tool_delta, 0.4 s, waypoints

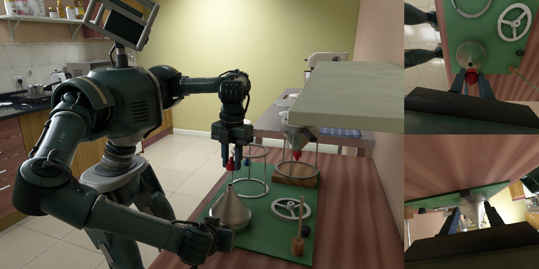R 32 475 621, 27 50 82, -95 0 31, 55. L 76 334 740, 0 100 0, 81 0 -59, 29. Base. Camera 533, -1 31 95, 100 3 0

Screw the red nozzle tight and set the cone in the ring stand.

R514497525498500500500 L500500500500500500493 B500500500
